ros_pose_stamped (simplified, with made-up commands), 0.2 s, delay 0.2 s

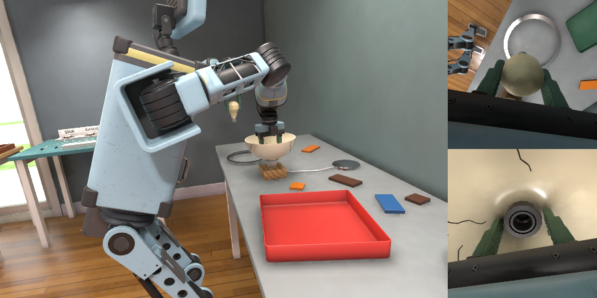R 462 108 104, 0 0 -100, 100 2 0, 64. L 396 396 269, -1 0 -100, 98 22 -1, 55. Base. Camera 26 -936 438, 21 94 -26, 96 -25 -10
right_pose: {position: {x: 0.4615, y: 0.1080, z: 0.1042}, orientation: {x: -0.701, y: -0.713, z: -0.002, w: 0.001}}
right_gripper: {position: 0.0641}
left_pose: {position: {x: 0.3963, y: 0.3960, z: 0.2686}, orientation: {x: -0.624, y: -0.782, z: 0.004, w: 0.003}}
left_gripper: {position: 0.0551}
base: {forward: 0.0000, left: 0.0000, turn_left: 0.000}

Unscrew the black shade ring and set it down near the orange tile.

right_pose: {position: {x: 0.4616, y: 0.1079, z: 0.1044}, orientation: {x: -0.701, y: -0.713, z: -0.002, w: 0.001}}
right_gripper: {position: 0.0491}
left_pose: {position: {x: 0.3962, y: 0.3960, z: 0.2688}, orientation: {x: -0.624, y: -0.782, z: 0.004, w: 0.003}}
left_gripper: {position: 0.0503}
base: {forward: 0.0001, left: -0.0001, turn_left: 0.000}
